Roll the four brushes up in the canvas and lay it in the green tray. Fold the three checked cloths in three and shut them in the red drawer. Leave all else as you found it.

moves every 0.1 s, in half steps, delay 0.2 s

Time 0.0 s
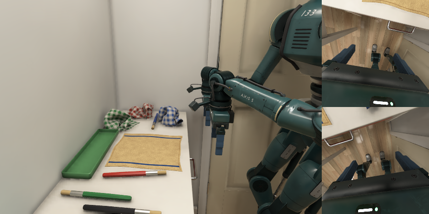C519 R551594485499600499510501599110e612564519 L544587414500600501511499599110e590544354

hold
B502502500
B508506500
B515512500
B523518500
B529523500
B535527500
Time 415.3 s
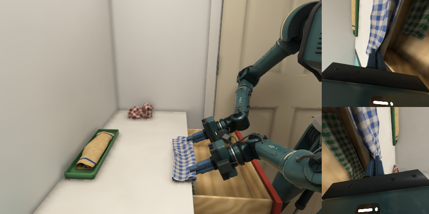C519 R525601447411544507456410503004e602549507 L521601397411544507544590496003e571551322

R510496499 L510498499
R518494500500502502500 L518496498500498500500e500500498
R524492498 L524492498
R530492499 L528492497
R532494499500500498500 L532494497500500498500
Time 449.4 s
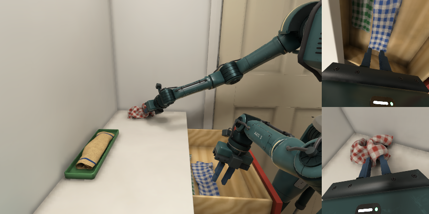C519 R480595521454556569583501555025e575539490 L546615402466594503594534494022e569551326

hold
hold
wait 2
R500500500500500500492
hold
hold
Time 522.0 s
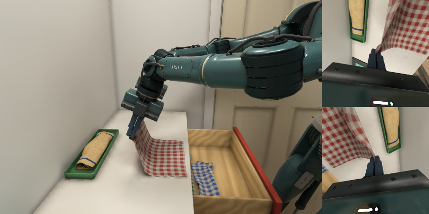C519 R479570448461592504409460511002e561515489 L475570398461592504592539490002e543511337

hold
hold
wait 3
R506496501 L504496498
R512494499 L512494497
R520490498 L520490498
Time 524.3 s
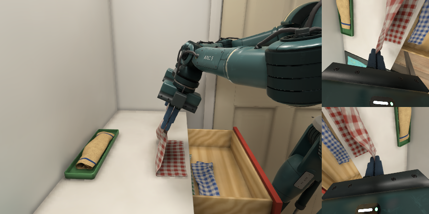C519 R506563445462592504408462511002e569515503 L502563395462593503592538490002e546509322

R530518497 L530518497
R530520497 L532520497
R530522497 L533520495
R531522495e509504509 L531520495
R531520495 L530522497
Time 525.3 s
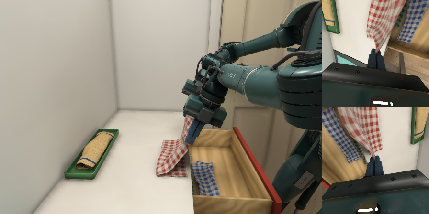C519 R523574443462592504408462511002e576520508 L520574393462593503592538490002e549515317

R528526497 L528526497
R526526497 L528524497e504508496
R526526497 L528524497
R526526497 L528526497
R528526497 L528526497
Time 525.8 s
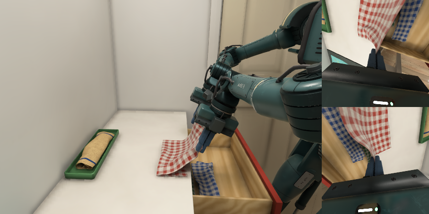C519 R531581443462592504408462511002e579524509 L528580392462593503592538490002e551519316

R528524497 L526526498
R526524498 L526524498
R522522498 L524522498
R518518498 L518518498
R512512497500498500500 L512510499
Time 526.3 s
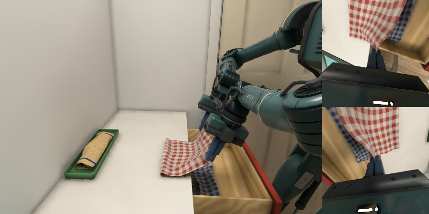C519 R539588442462592504408462511002e582528510 L535587392462593503592538490002e553523315

L506504499
hold
hold
hold
R496494502 L496494500
R492486501 L492486499
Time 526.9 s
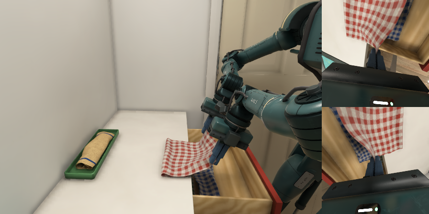C519 R541590441462593504408462510002e583529510 L537590391463593503592538490002e554525315

R488478501 L486476501
R484470500 L484468502
R480464502 L482464502
R480462502 L480464502
R478462502 L478462504
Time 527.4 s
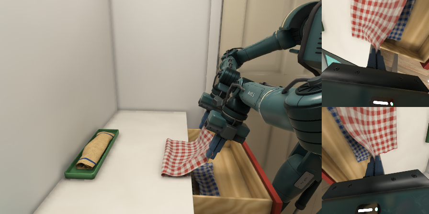C519 R538584442462593504408462510002e582527510 L534584392463593504592538490002e553523315

R478462502 L480462504
R476462504 L478462504
R476466504 L476466502
R472468503 L474468503
R470472503 L472472503e489474507
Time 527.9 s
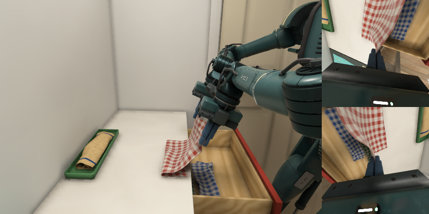C519 R531574443462592504408462510002e578522510 L528573392463593503592538490002e551517315

R467474505e484480494 L467474505e491476505
R465476505 L465474505
R464478503 L464476503
R461478504 L464478503
R461482504 L463480505
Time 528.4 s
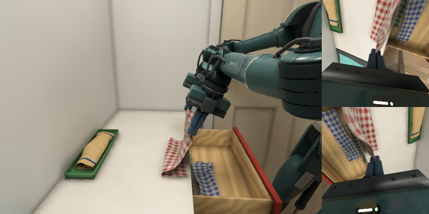C519 R522566444462592504408462510002e575518509 L519566394463593503592537490002e549512316

R461484504 L461484504
R461488504 L461488504
R459492506 L461490504
R459498506 L459494504
R459500504 L459500504
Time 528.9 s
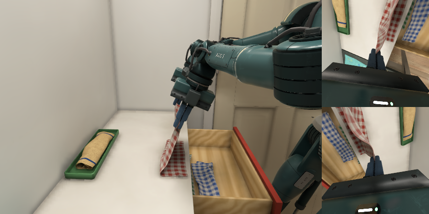C519 R512562445462593504408462510002e572515506 L509561395463593503592537490002e547509319

R457504504 L459502504
R457506506 L459504504
R459506506 L462504502
R465504505 L468504503
R474504503 L476504504
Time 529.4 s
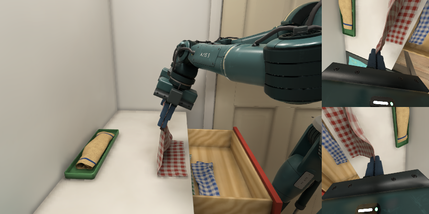C519 R500563446462593504408462510002e568514502 L497561396463593503592537490002e545508323

R482504502 L482502502
hold
R498500500 L498500500
hold
hold
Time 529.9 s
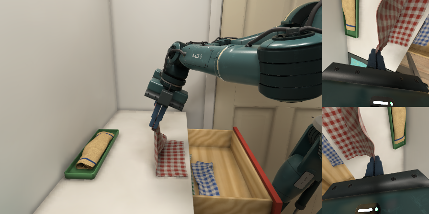C519 R494564447462592504408462510002e566514499 L492562396463593504592538490002e545509326

hold
hold
hold
hold
hold
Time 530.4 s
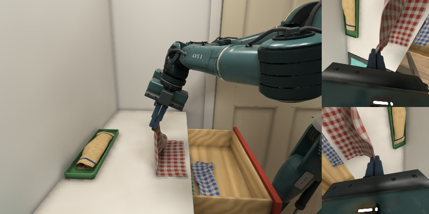C519 R494564447462592504408462510002e566514499 L492562396463593504592538490002e545509326

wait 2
R506502501 L506502499
R512502499 L512504497
R518504498 L520506498
R524508496 L528508499
R528512497 L532512497
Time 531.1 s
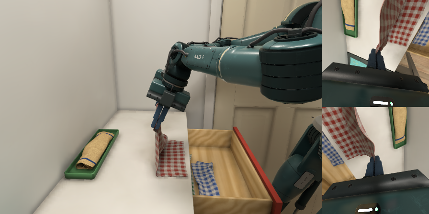C519 R496564447462592504408462510002e567515500 L494562396462593504592538490002e545509325

R528512497e509500513 L535514495e505500486
R528514497 L532516497
R528516497 L530518497
R528520497 L530522497
R528520497500500498500 L530522497
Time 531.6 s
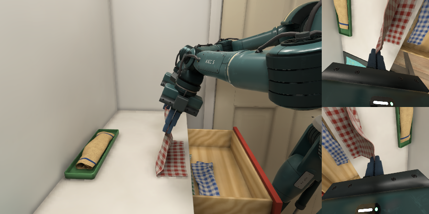C519 R504567446462592504408462510002e569516503 L503566395462593504592538490002e546510321

R526520497 L530522497
R526522497 L530522497
R528524497 L528524497
R526522498 L528524497
R526522497 L528524497
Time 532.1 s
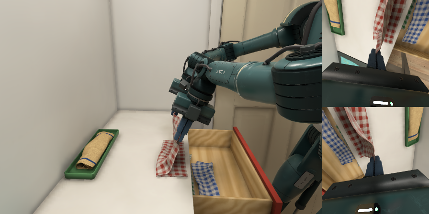C519 R512573445463593504408462510002e572519505 L512572394462593504592538490002e548514319

R526524497 L528524497
R526524497 L528524497
R526524497 L528526497
R526524498 L528526497
R526526497 L526526497
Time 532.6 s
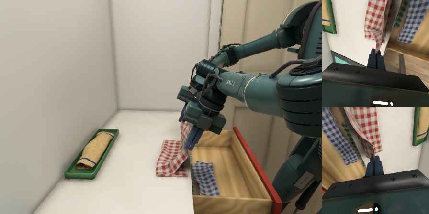C519 R519580444463593504408462510002e575522507 L519579393462593503592538490002e550518317

R526526497 L528526497
R526524497 L526524497
R524524498 L526524497
R522522498 L522522498
R518516498 L518518500
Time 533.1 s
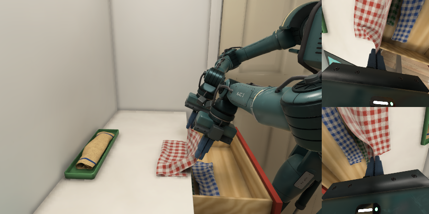C519 R527586443463593504408463510002e578526508 L527586392462593503592538490002e552522316

R510510499 L512512499
R506506499
hold
R500500500 L500500500
hold
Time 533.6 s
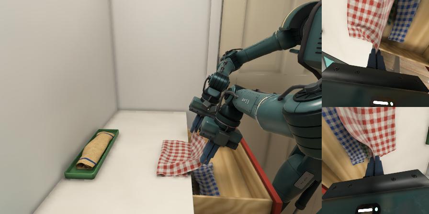C519 R530590443463593504408463510002e580528508 L530590392463593503592538490002e554525316

hold
R496498502500500498500 L496498500498500498500
R492494501498500496500 L490494499499500494500
R486490501499500492500 L482492502499500490500e489482505
R480488502499500488500 L478490502499500488500
R476486502499500486500 L476490504499500486500
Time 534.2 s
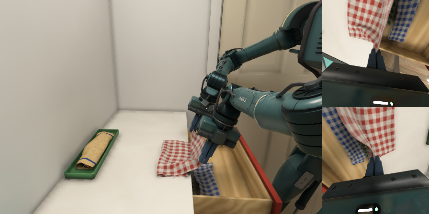C519 R529589443465594504407465511002e580528508 L529589392465594503593535490002e553524316

R478486502497500486500 L473490505499502486500
R478490502497500486500 L474492503499502486500
R476494504498500484500 L474494503500500484500
R476498504500500484500 L472498503498500484500
R476500504500500484500 L472502503498500484500
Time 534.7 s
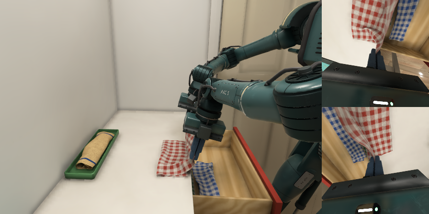C519 R522586444478598502403478511002e575525505 L522586393478598502597522489002e550520319

R476502502498500484500 L472504503498500484500
R476504502498500484500 L472504501498500484500
R478506504498500484500 L472506501500500484500
R478508504498500484500 L474508503499500486500
R478514504500500484500 L476512502497498486500
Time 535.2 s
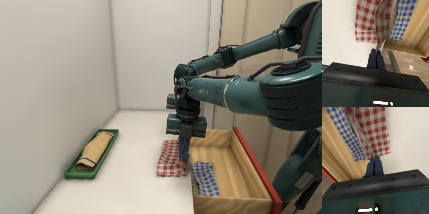C519 R515586444494600501401494511002e570524499 L514587394494600500599506489002e548519325

R480516502499500486500 L476514502498500484500
R480518502497500486500 L478518502498500484500
R480520502498500484500 L478520502498500484500
R482522502500500484500 L478522502497500486500
R482522502499500486500 L480522502499500486500
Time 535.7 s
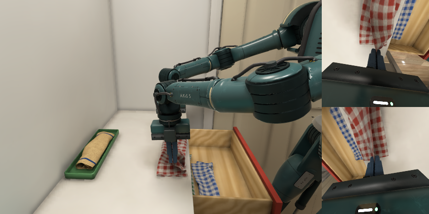C519 R509591445509600499401509511002e565524490 L507591395510599498599490489002e546520335

R482520502499500486500 L482520502499500486500
R484518502499500486500 L482518502497500486500
R488514503499500490500 L486514501497500490500
R492510503499502494500 L490508499499500494500
hold
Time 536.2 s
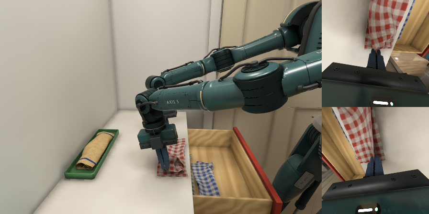C519 R504596446523597498403523510002e560524474 L502596395524597497596476489002e546522351

hold
hold
hold
R500500500500500498500
hold
R500500500500500502500 L498500496
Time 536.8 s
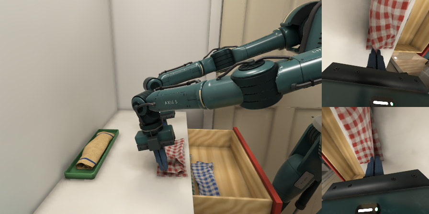C519 R504597446525597497404525511002e559523469 L501597395525597497596475489002e547522356

R500500502 L499500494
R500500502500500500500 L501500494
R500500500500500498500 L500502496
L500502496
L500500498500500498500
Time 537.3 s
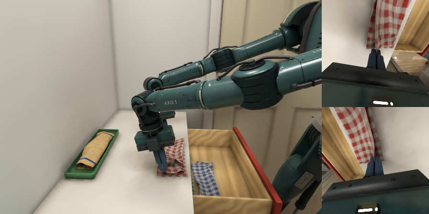C519 R503597446524597497404525511002e559523469 L501597394525597497596475489002e546522355

hold
hold
hold
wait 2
R502500500500500500540 L500500500500500500540
R502500500500500500540 L500500500500500500540
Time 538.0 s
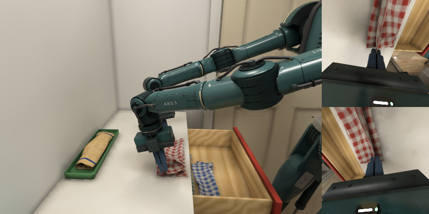C519 R503597446525597497404525511002e559523468 L501597394526597497596474489002e546522356

R500500500500500498539 L500500498500500500538
hold
L500500500
hold
hold
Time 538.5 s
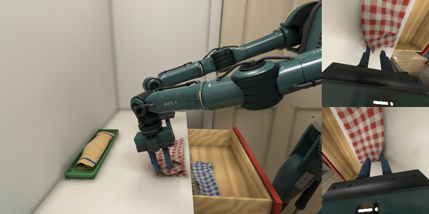C519 R504597446526597497404526511033e559523468 L501597394526597497596474489033e546522355

R500500500
hold
hold
R496500502500500504500 L496500500500500504500
R490500501501500508500 L490500501499500508500
R484500502503500514500 L482500502501500512500
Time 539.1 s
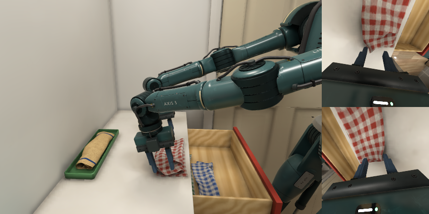C519 R503597446525597497404525511044e559523468 L500597394525597497596474489044e546522355

R478500502502500516500 L477500506502500516500
R476500502502500518500 L475500508502500520500
R474500500502500520500 L475500510502500520500
R472500501502500520500 L473500511504500520500
R470500503502500518500 L473500513504500518500
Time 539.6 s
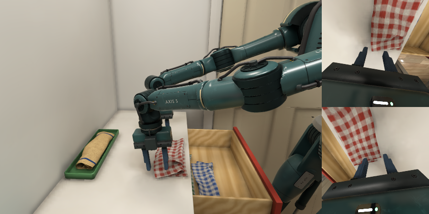C519 R498597446511599499401511512044e559523473 L495597395511599498599489489044e546522352

R468500501502498518500 L471502513502500518500
R466500501502498518500e496494500 L470502515500500516500
R468500501500500516500e496492500 L470500517500500516500
R472500501501500514500 L472500515503500514500
R478500500501500510500 L479500510503500510500
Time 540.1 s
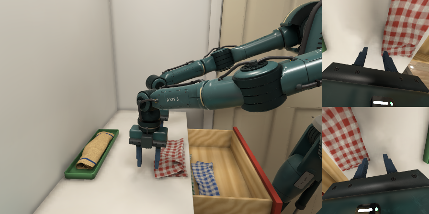C519 R489597447493600501401493511044e560523475 L487597399494600500599506489044e546522352

R484500500501500508500 L487500507501500508500
L494502503
hold
hold
hold
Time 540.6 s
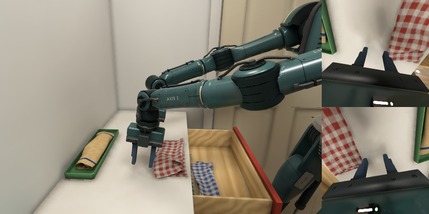C519 R485597447486599502402486511044e559523474 L483597401486599501598514489044e546522354

R500502500 L500502498
R500506500 L500506496498500500500
R500510500 L500512498
R502514500 L502514500500500500500
R502516500 L502514500
R502514500 L502512500
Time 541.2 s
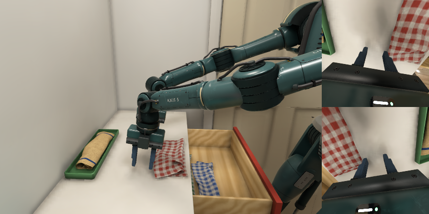C519 R485599447486599502402486511044e559523473 L483599401486599501598514489044e546523355

R502512498 L502510500
R502508498 L500508500
hold
R500502500
hold
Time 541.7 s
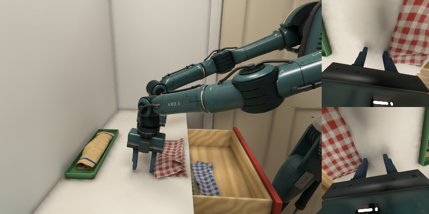C519 R486602447486599502402486511044e560525472 L483602401486599501599514490044e547524356

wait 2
L500502500
R500500500
R504502500 L504502500
R508504499 L510502499
R510504499 L512502497
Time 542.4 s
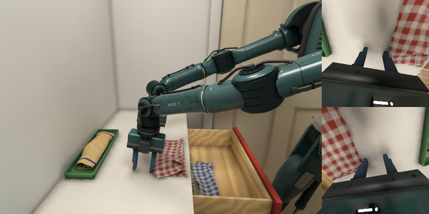C519 R486602447486599502402486511044e560525472 L483602401486599501599514490044e547524356

R510502499 L510502499
R510502499 L510502499
R510502499 L510502499
R510502501 L510502497
R508504499 L510502499
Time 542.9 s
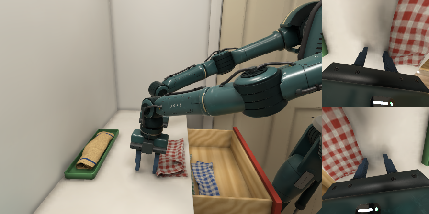C519 R488603446486599502402486511044e561526475 L486603401486599501598514489044e547525352

R510504499 L512504499
R510504499 L512504499
R510504499 L514504497
R510504499 L514504497
R512504499 L514504499
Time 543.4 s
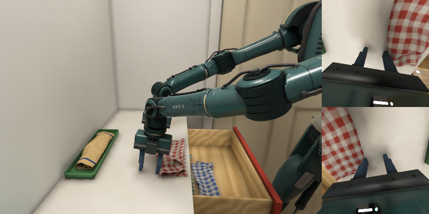C519 R491603446485599502402485511044e562526478 L489603400486599501598514490044e547525349

R512504499 L514504499
R510504499 L514504499
R510504499 L514504499
R512504499 L514504499
R510504499 L512504499
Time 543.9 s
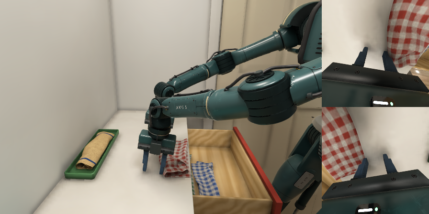C519 R494603446486599501402486511044e563527481 L492603400486599501598514490043e547526345

R506504501 L508504499
hold
hold
hold
R504504500 L506504501
R508504501 L508504499
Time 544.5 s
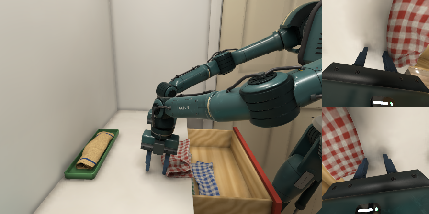C519 R495603446486599501402486511044e564527483 L494603400486599501598514490043e547526343

R510504499 L510504499
R510504499 L510504499
R510504499 L510504499
R508506499 L510506499
R508506501 L510504499
